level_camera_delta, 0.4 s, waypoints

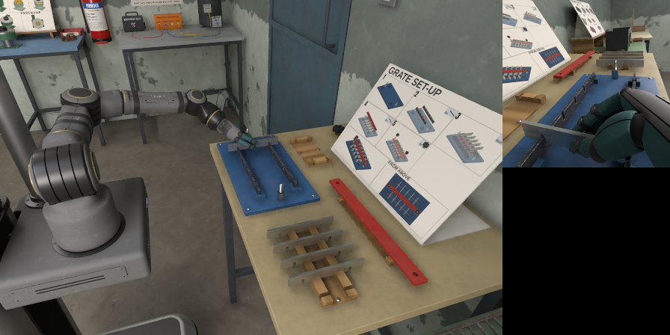R 2 504 867, 75 63 19, 27 -3 -96, 0, tips 13 34 105, 20 47 105, 6 46 105. Base. Camera 1408, 0 57 82, 100 1 0

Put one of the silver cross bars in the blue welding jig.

R500512500500499500499t502513495i499494497m500494497
